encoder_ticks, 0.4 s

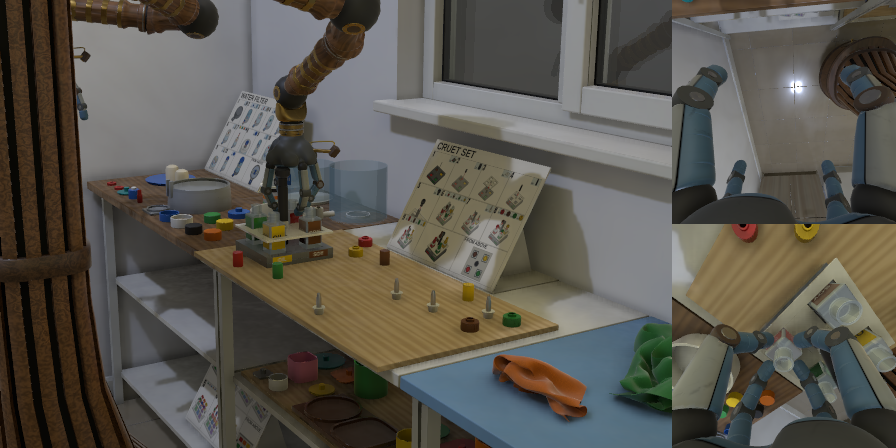R joints 8 76 -120 91 73 -61 -89, 551 88 114, 0 0 -100, -100 1 0, 46, tips 0 -33 178, 32 0 177, 0 32 178, -33 0 178. L joints 21 68 101 131 -66 -97 -21, 111 655 309, 0 0 -100, 66 -75 0, 195, tips 0 110 179, 110 0 179, 0 -110 179, -110 0 179. Torso joints 559. Base. Camera -548 -2062 698, 48 84 -25, 87 -49 0
2145,2917,677,3084,2884,1357,1038,46,0,-33,178,32,0,177,0,32,178,-33,0,178,2282,2822,3192,3535,1294,949,1812,195,0,110,179,110,0,179,0,-110,179,-110,0,179,559,0,0,2048

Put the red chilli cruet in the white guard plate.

2146,2917,677,3086,2881,1359,1039,52,0,-35,178,36,0,179,0,35,179,-36,0,179,2282,2822,3192,3535,1294,949,1812,195,0,110,179,110,0,179,0,-110,179,-110,0,179,559,0,0,2048
